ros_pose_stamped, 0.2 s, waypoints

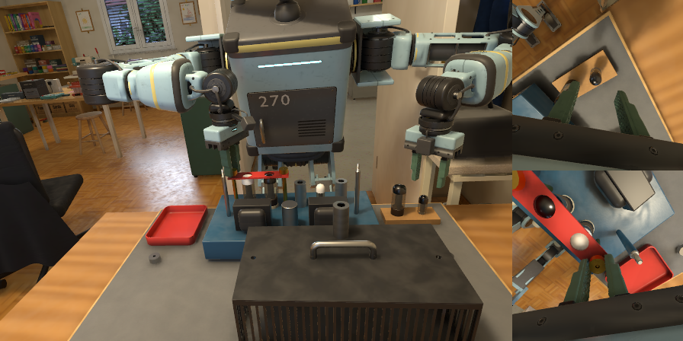R 364 -151 361, 0 0 -100, 88 -47 0, 21. L 348 324 307, 0 0 -100, 71 70 0, 50. Base. Camera 1102 20 691, -90 -14 -41, -11 99 -9
right_pose: {position: {x: 0.3645, y: -0.1510, z: 0.3609}, orientation: {x: -0.858, y: -0.513, z: -0.001, w: 0.002}}
right_gripper: {position: 0.0209}
left_pose: {position: {x: 0.3478, y: 0.3245, z: 0.3072}, orientation: {x: -0.387, y: -0.922, z: -0.001, w: 0.001}}
left_gripper: {position: 0.0502}
base: {forward: 0.0000, left: 0.0000, turn_left: 0.000}

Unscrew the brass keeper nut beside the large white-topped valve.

right_pose: {position: {x: 0.3644, y: -0.1509, z: 0.3609}, orientation: {x: -0.884, y: -0.468, z: -0.001, w: 0.002}}
right_gripper: {position: 0.0359}
left_pose: {position: {x: 0.3477, y: 0.3245, z: 0.3071}, orientation: {x: -0.387, y: -0.922, z: -0.001, w: 0.001}}
base: {forward: -0.0001, left: 0.0000, turn_left: 0.000}
